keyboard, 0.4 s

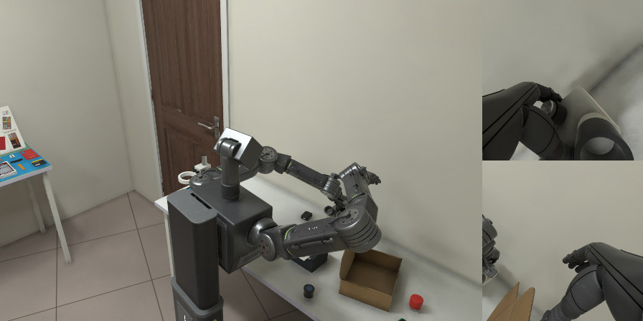R 454 772 1211, 23 94 26, 62 -34 70, 81, tips 13 -10 103, 18 89 104, 3 90 105, -11 90 102, -24 88 86. L 449 1034 1431, 1 100 1, -72 1 -69, 70, tips 13 1 104, 19 -81 105, 5 -81 105, -8 -34 50, -18 -34 45. Base. Camera 1156, 0 47 88, 100 0 0

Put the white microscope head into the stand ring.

L> r5 x14 thumb -1 5 2 index 0 -3 0 middle 0 -3 0 ring 0 -2 -2 little 0 -1 -1
